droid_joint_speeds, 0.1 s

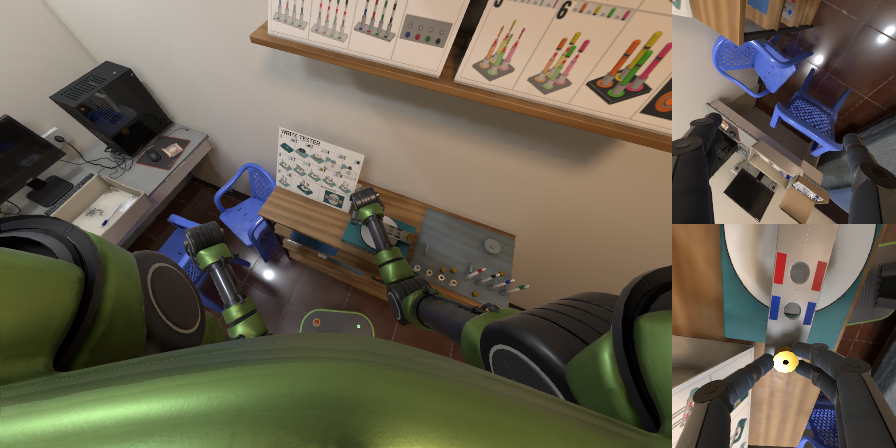R joints -21 12 78 -15 -53 -147, 576 -44 125, -1 9 -100, -100 9 2, 19, tips 0 -19 145, 12 17 146, -12 18 147. L joints 35 -18 124 -26 -106 -32, 327 462 224, 42 39 -82, -90 5 -44, 126, tips 0 75 145, 12 -74 147, -12 -74 147. Torso joints 825. Base. Camera 95 6 989, 44 4 -90, 8 -100 0

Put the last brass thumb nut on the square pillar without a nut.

[-0.15, 0.05, -0.05, -0.81, -0.37, 1.41, 0.97, 0.000, 0.000, 0.000, 0.000, 0.000, 0.000, 0.000, 0.000, 0.000, 0.00, 0.00, 0.00, 0.00, 0.00, 0.00, 0.00, 0.000, 0.000, 0.000, 0.000, 0.000, 0.000, 0.000, 0.000, 0.000, 0.000, 0.000, 0.000, 0.00]
